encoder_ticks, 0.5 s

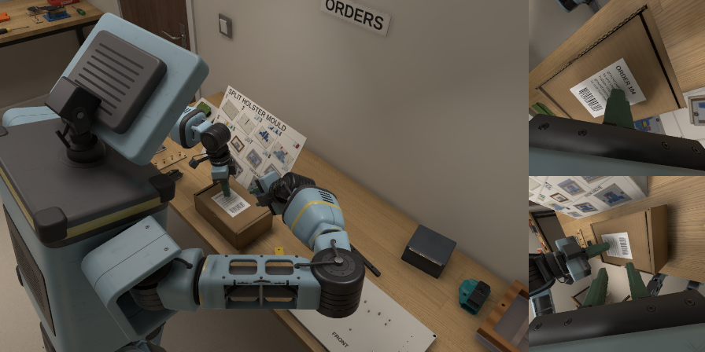R joints 106 49 -104 112 -62 41 47, 422 -83 1052, 0 71 -71, 1 -71 -71, 30. L joints 83 31 -82 105 78 -81 29, 424 68 953, 0 -20 -98, 70 70 -15, 0. Torso joints 501. Base. Camera -117 -680 1881, 50 53 -68, 75 -67 3
3259,2609,866,3327,1343,2520,2579,30,2998,2398,1110,3245,2934,1128,2375,0,501,0,0,2048

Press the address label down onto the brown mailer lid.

3261,2614,871,3327,1350,2528,2574,30,2989,2342,1103,3210,2914,1131,2396,0,501,0,0,2048
